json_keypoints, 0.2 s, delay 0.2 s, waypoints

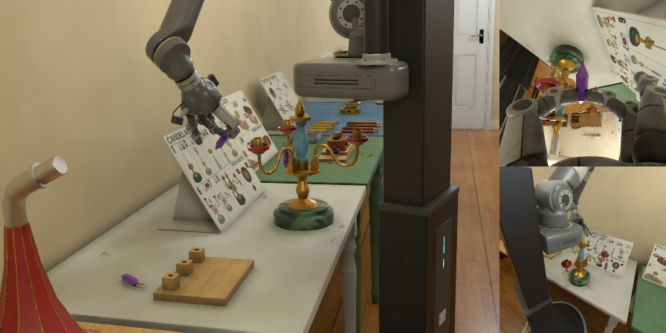R 357 173 1071, -13 -56 -82, 97 -23 0, 10, tips 0 -19 158, 30 95 177, 0 14 160, -30 95 177. Base. Camera -650 1434 1374, 58 -78 -24, -81 -58 -5
{"arm": {"points": [372.5, 239.7, 1168.9, 342.7, 176.1, 1070.5, 371.9, 169.3, 1070.6], "thumb": [0.0, -19.4, 157.5], "index": [30.3, 95.1, 176.6], "middle": [0.0, 13.8, 159.7], "ring": [-30.3, 94.6, 176.6]}, "base": [0.0, 0.0, 0.000]}

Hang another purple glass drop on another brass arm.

{"arm": {"points": [357.2, 285.8, 1129.7, 328.5, 205.0, 1045.1, 348.1, 200.4, 1045.2], "thumb": [0.0, -15.9, 155.5], "index": [30.3, 95.3, 175.9], "middle": [0.0, 6.5, 156.0], "ring": [-30.3, 94.5, 176.7]}, "base": [0.3, 0.0, 0.000]}
